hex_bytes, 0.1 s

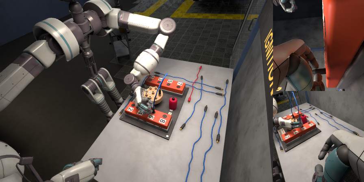R -280 561 185, -26 80 53, 96 18 20, 6, tips 24 39 133, 26 77 135, 8 54 93. L 14 697 521, 82 41 -40, 31 26 91, 7, tips 24 -39 134, 26 -78 135, 8 -56 97. Base. Camera 807, -10 70 70, 99 14 0

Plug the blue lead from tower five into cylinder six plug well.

800800800800800800F368008008008008008008008008007FD77E7D87C78A0813F39800800800800800800800800800800800800
